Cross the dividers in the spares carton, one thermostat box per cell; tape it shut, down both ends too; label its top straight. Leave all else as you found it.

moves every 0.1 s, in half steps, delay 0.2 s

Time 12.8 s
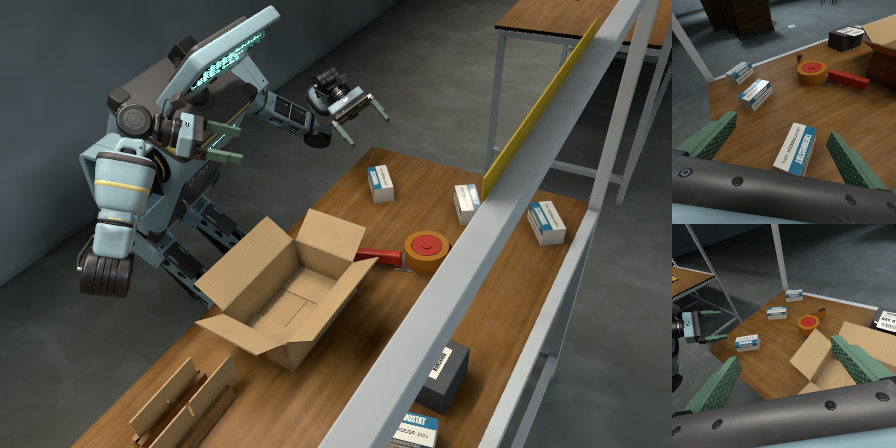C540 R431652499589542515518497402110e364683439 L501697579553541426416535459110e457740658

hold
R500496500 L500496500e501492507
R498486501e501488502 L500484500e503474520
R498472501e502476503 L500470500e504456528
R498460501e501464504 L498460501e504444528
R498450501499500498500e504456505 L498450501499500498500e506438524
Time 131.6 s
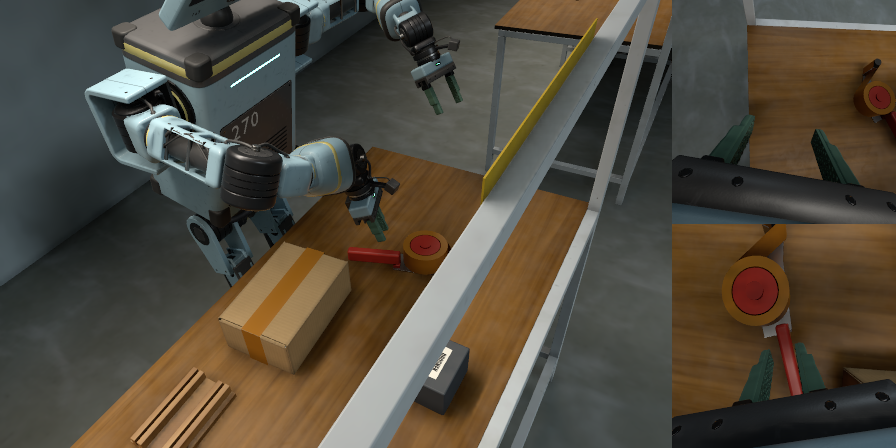C540 R504709489533594493475502403028e446623433 L555680573537584460426500433070e503629665

R498486423524552469500
R502498420525554468500
R502502420527552469500
R500500419524552469500
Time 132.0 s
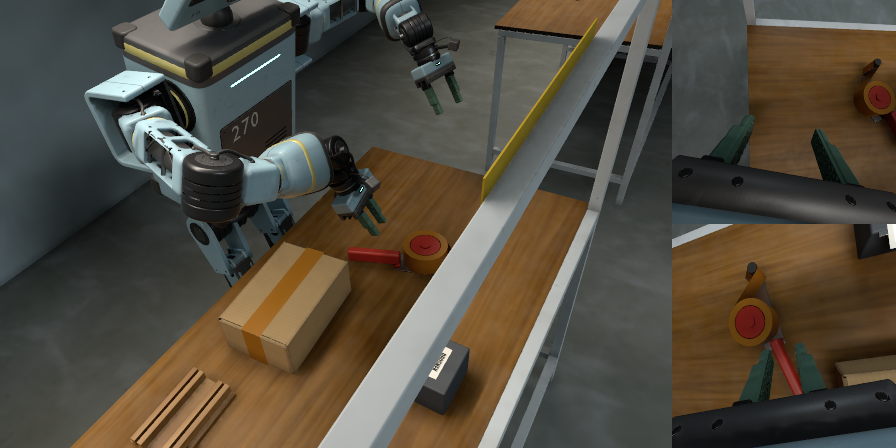C540 R503700474549587494448524418028e429627420 L555680572537584460426500433070e503629665

R499500417524554469500
R499502417525554468500
R499502417525552468500
R498500416524552469500
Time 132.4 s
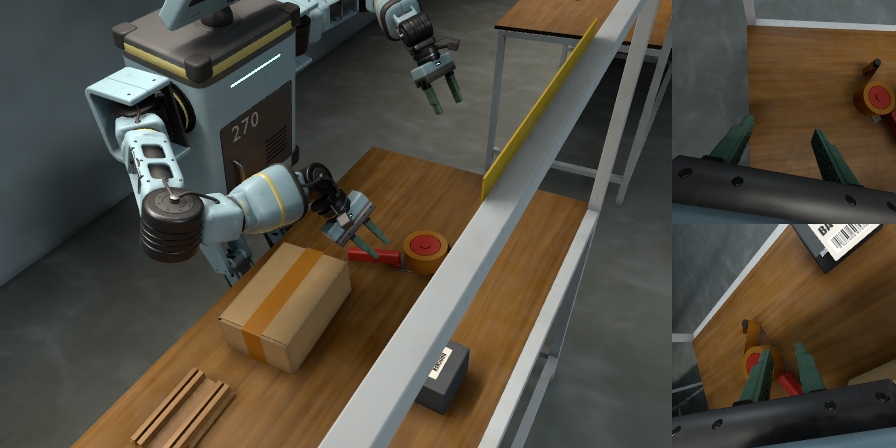C540 R503700456565575486429552452028e412638412 L555680573537584460426500433070e503629665

R498500416524554469500
R496502417524554469500e459530499
R495502415525552470500
R496500420524548472500
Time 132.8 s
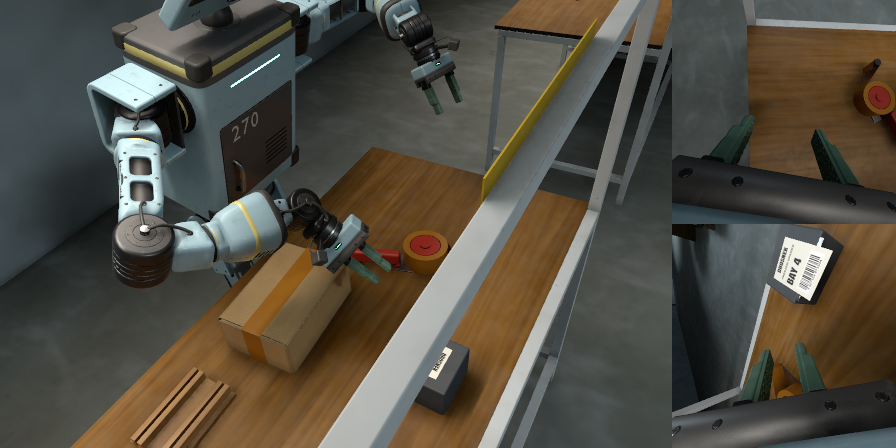C540 R502701437573563471433574492028e401646411 L555680573537584460426500433070e503629665

R494504436519540475500
R496500455514530482500
R499500476508516491500
R499500493
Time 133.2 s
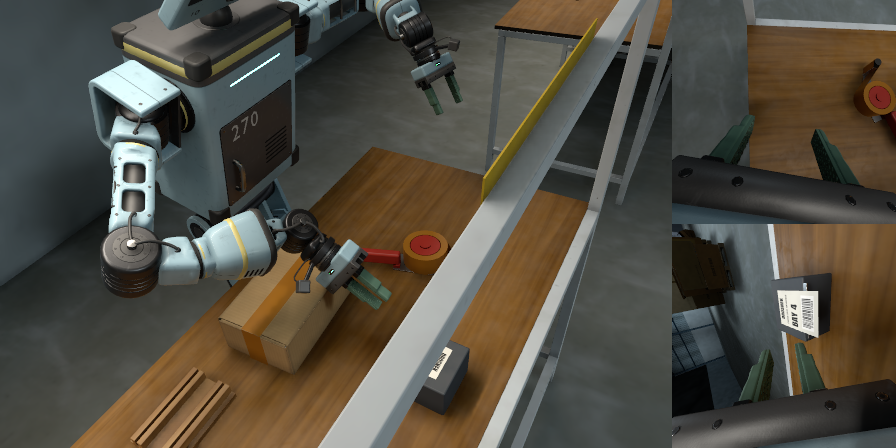C540 R501701421572554457452584525028e396651411 L555680572537584460426500433070e503629665

hold
hold
R500524500498500497500
R502550499495500494500
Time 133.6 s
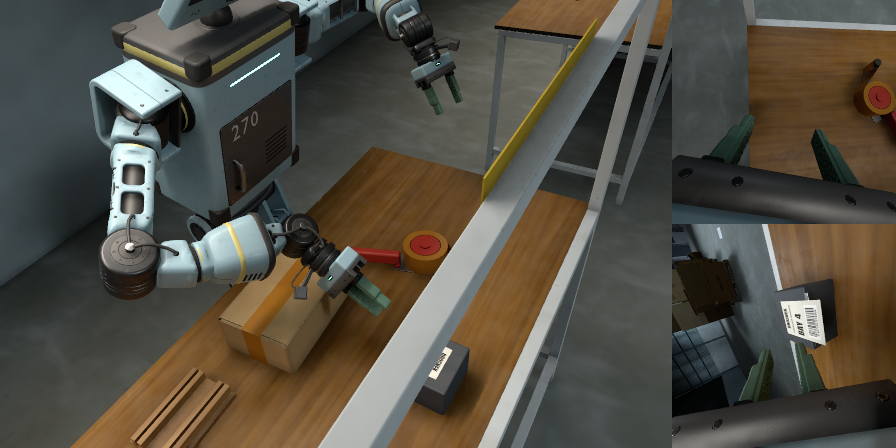C540 R501701419571553455455585529028e395651411 L555680573537584460426500433070e503629665

R500566497494500492500
R500564497493500491500e505538514
R499558498495500491500e507532512
R502548499497500492500
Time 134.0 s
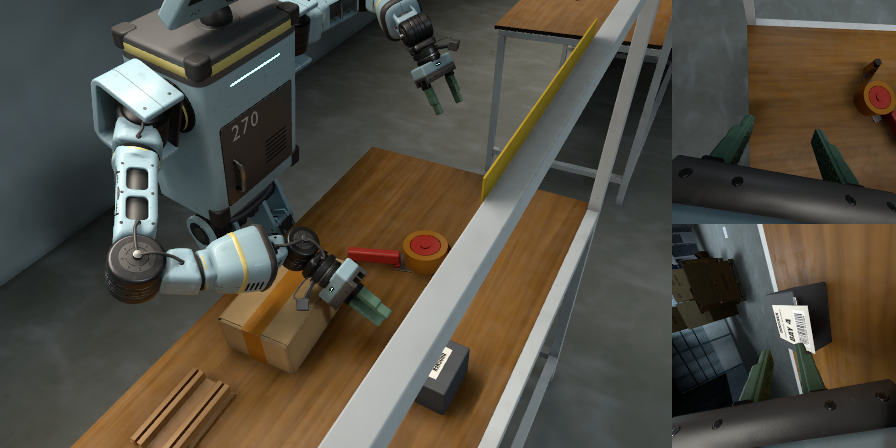C540 R501712419574548453459588526028e396659414 L555680573537584460426500433070e503629665

R509534493
R519522485
R525512483
R523504484
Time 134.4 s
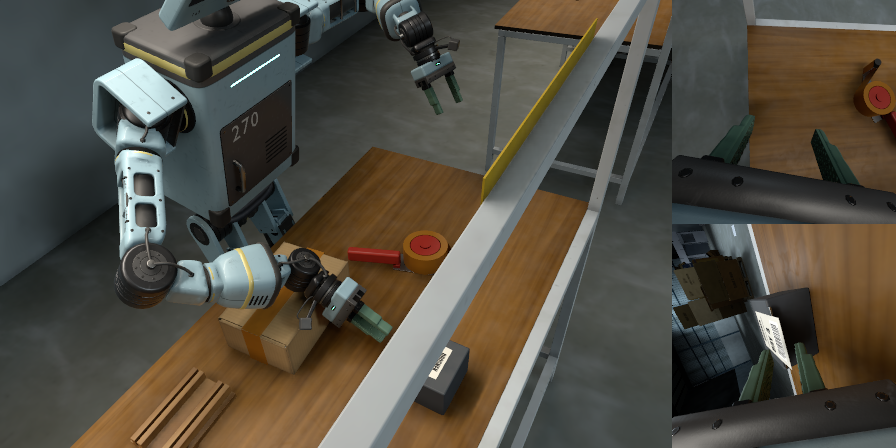C540 R503721417576544452463590524028e398664416 L555680573537584460426500433070e503629665

R515490491
R506482498
R500488500
hold
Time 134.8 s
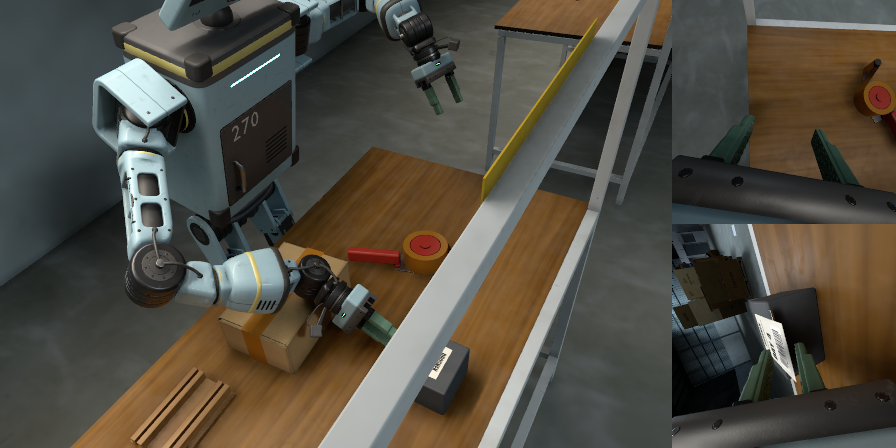C540 R507721415576544452463590524028e400663416 L555680573537584460426500433070e503629665

hold
R500498500500500500472
hold
hold
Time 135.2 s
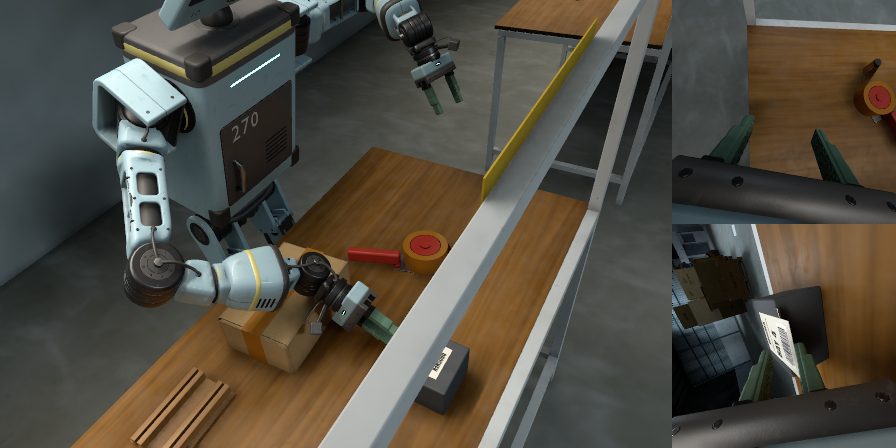C540 R507720415576544452463590524028e400663416 L555680573537584460426500433070e503629665

hold
hold
hold
hold
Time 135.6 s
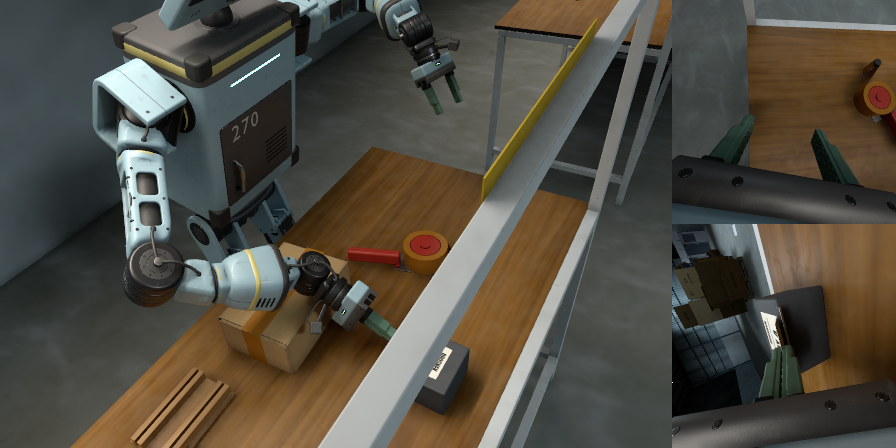C540 R507720415576544452463590523000e400663416 L555680573537584460426500433070e503629665

hold
R492492503
R485480509500500500500
R478468514498500497500
R480460513494500492500
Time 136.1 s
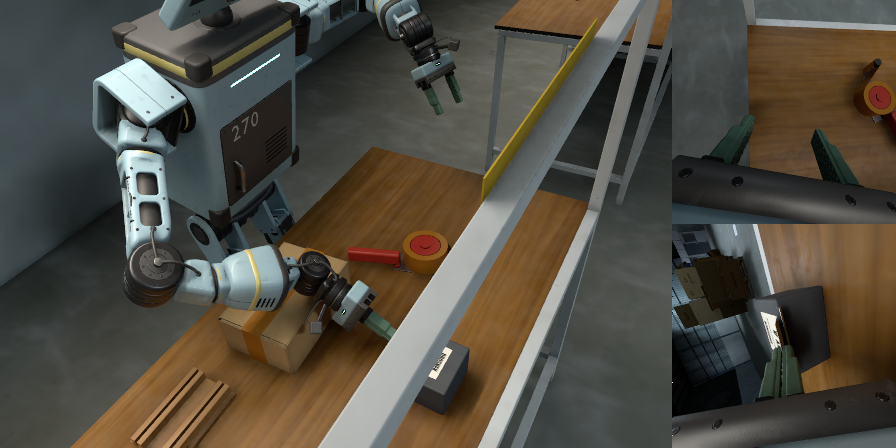C540 R506719415576544452463590523000e399662416 L555680572537584460426500433070e503629665

R481458512493500488500
R480454510492500486500e478490494
R481444512488500481500e481490495
R483436511486500478500
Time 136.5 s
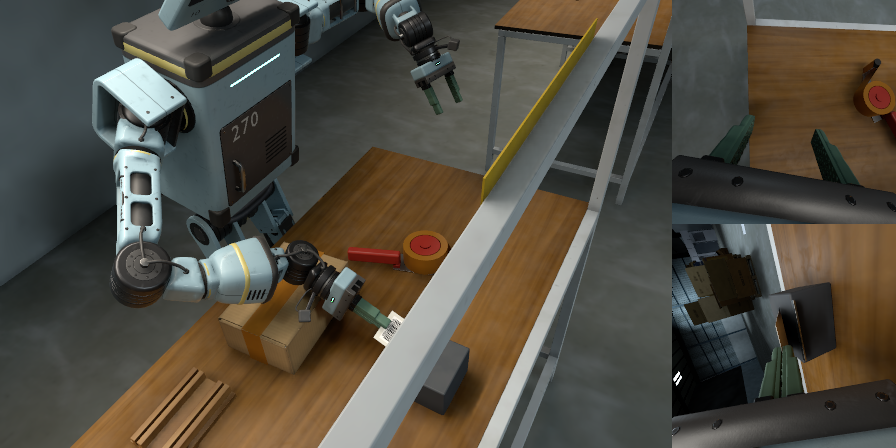C540 R501710418579536450469593519000e394661414 L555680573537584460426500433070e503629665

R489440509487500480500
R495448504488500481500
R497472502
R498492501498500497500
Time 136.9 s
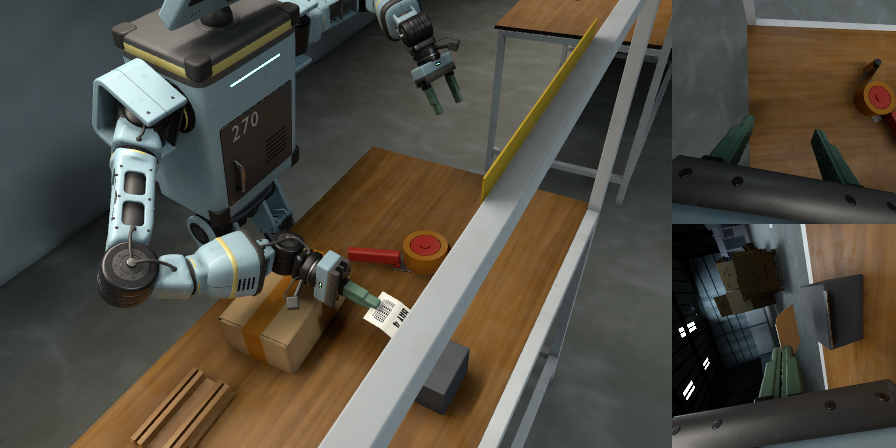C540 R498697420583519447484598510000e390660414 L555680573537584460426500433070e503629665

hold
hold
hold
B497497499
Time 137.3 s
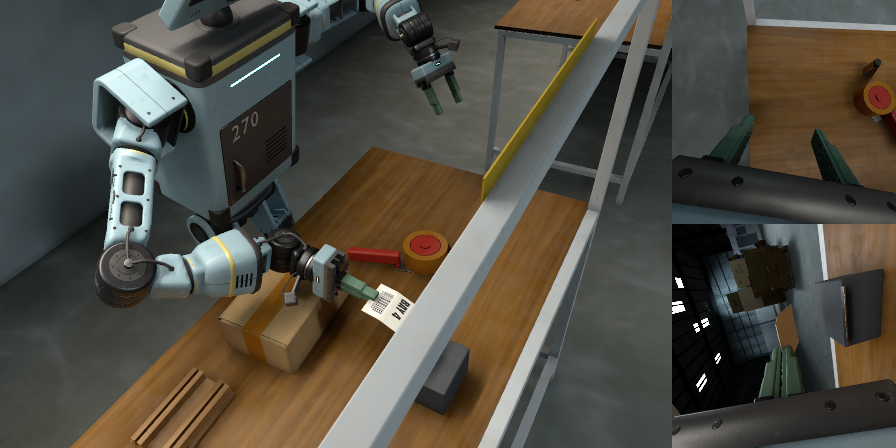C540 R498694421583516447487599508000e389660414 L555680573537584460426500433070e503629665

B491493496
B485488493
B479482491
B474477490
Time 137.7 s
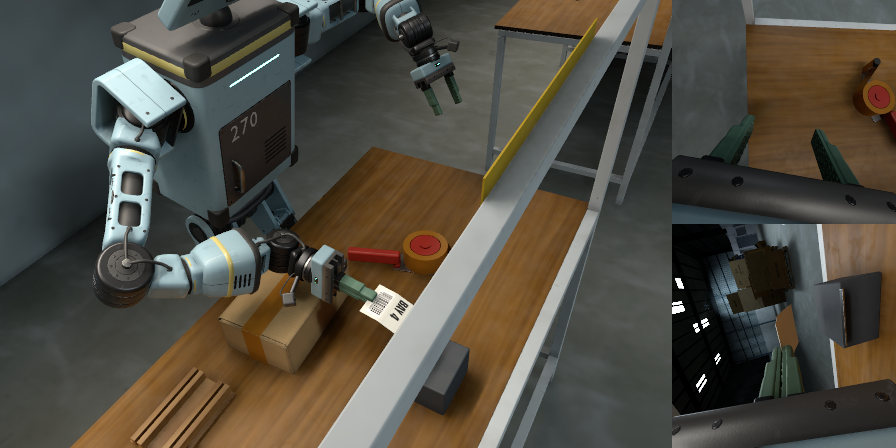C540 R495695420583516446486599508000e384660413 L553680571536584459425500433070e500629663

B469474488
B465471486
B462468484
B460466483
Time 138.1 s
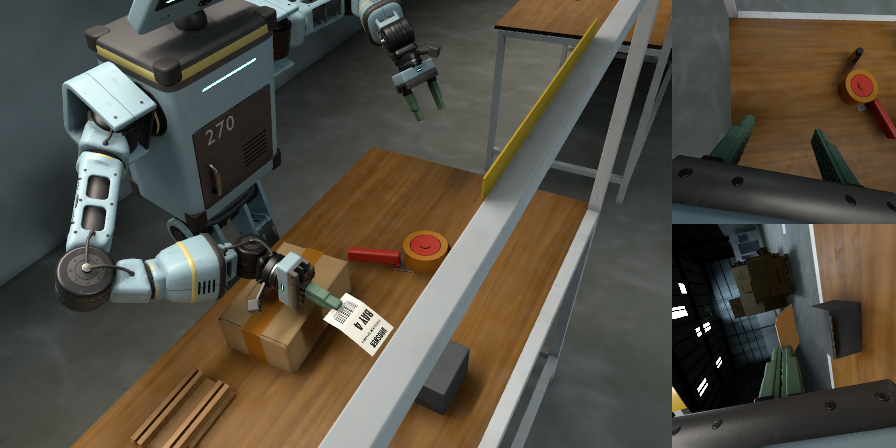C540 R477695416581516444487599509000e368660413 L540680565535584458424500436070e491629660

B459465483
B459465483
B459466483
B460467483
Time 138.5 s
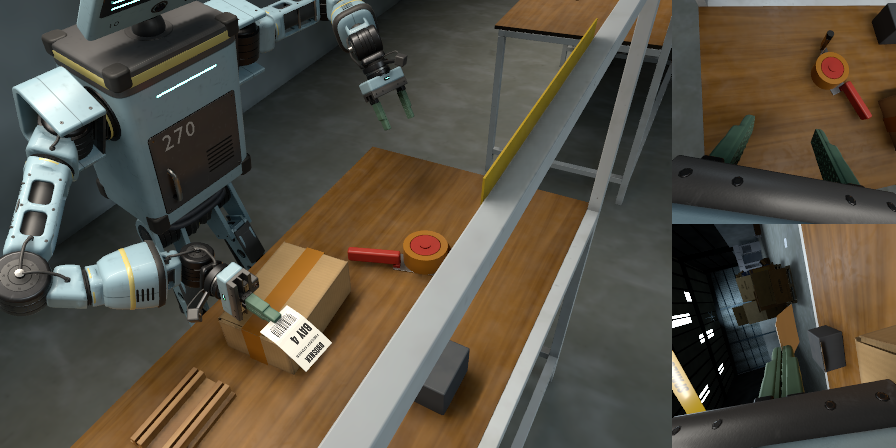C540 R444695409578516440487599509000e331660413 L514680555533584456420500440070e469629651

B463469484
B466471486
B470474488
B475478490
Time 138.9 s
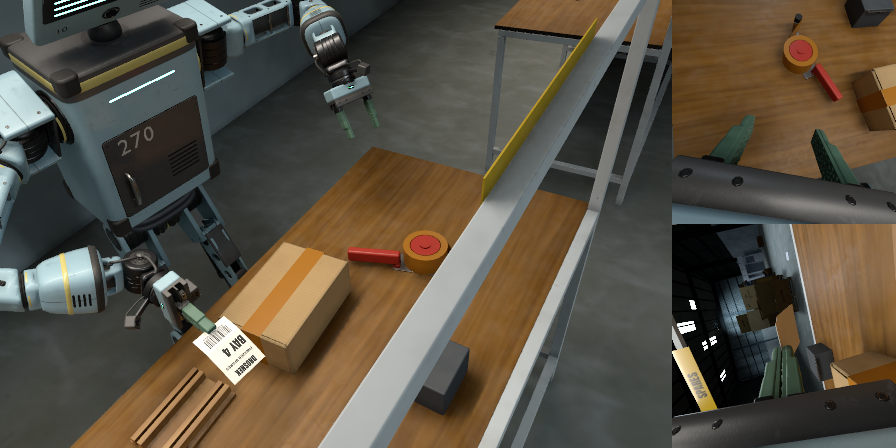C540 R414694406575516436488599510000e303660414 L492680548531584455417500444070e452629646

B480483492
B486488494
B492493496
hold
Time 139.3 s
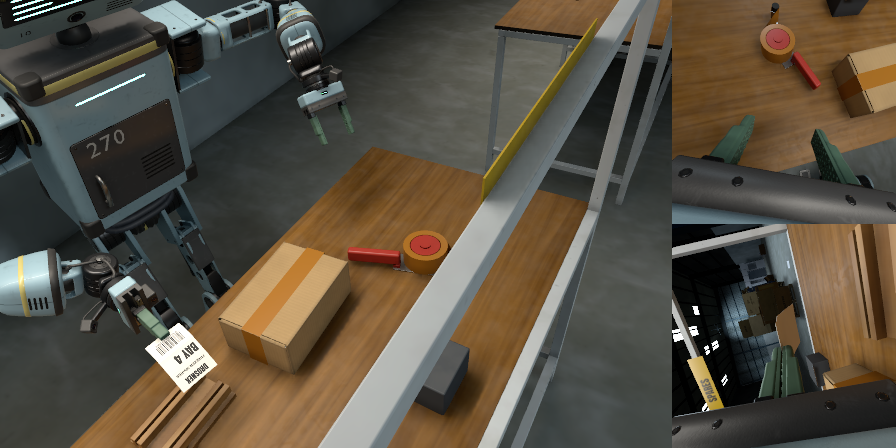C540 R397694404573516434488599510000e290660415 L479680544530584454416500446070e444629644

hold
hold
hold
hold
